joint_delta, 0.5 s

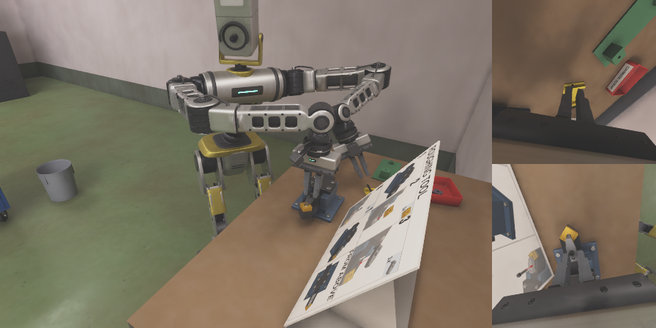R joints 93 1 -86 60 -89 93 -67, 515 31 91, 0 2 -100, -81 -59 -1, 14. L joints 106 56 -115 125 -121 86 44, 442 277 55, 43 33 -84, 38 78 50, 9. Torso joints 357. Base. Camera 1029 -358 524, -81 31 -49, 36 93 1

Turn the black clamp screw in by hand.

R502470497457498507494498 L499499501497500499499501 B500499498
